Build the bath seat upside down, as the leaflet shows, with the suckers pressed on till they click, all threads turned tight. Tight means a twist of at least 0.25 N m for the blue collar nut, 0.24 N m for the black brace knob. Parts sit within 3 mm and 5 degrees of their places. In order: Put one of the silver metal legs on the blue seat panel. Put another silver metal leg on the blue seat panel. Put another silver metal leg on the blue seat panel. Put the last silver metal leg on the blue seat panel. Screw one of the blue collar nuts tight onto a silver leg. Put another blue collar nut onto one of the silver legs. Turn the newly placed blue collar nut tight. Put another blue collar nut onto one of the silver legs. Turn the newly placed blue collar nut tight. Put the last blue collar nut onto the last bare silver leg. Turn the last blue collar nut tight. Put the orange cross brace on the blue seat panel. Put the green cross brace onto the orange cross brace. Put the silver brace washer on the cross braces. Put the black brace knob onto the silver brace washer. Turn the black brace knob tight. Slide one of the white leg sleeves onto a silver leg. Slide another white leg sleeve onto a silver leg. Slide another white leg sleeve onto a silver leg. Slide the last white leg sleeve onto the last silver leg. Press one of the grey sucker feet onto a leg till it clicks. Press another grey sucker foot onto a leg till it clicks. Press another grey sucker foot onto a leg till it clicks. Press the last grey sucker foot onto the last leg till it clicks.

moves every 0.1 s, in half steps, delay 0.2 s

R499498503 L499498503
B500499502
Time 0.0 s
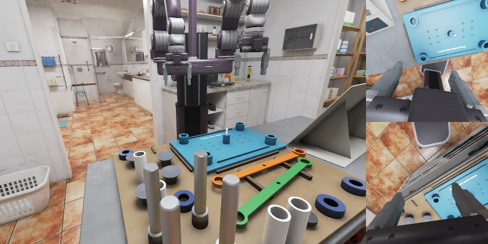C518 R494521445500600500600500503094e484400476 L566509423500600500400500497094e566402471

B499498506
B498495511
B497492516
B497490522
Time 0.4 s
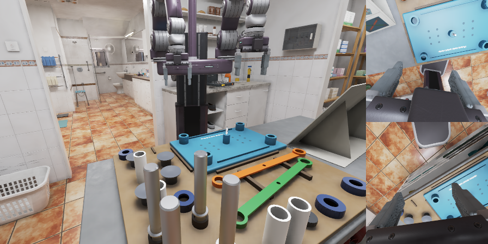C518 R494521445500600500600500505094e484400476 L566509423500600500400500496094e566402471

B496488528
B495485533
B495483539
B494481544
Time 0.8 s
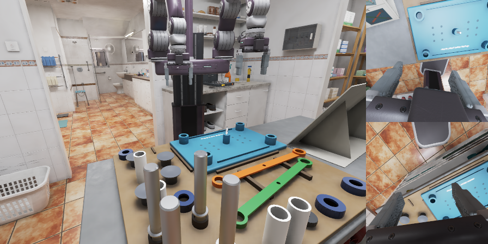C518 R496520445500600500599500512094e483400475 L569509429500600500401500488094e565402476

B493478548
B493476553
B493474557
B492472561
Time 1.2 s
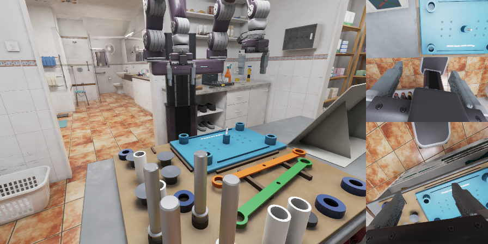C518 R499520445500600500597500525094e482400473 L574509439500600500403500475094e563402485

B491470565
B491469569
B491468572
B491466575
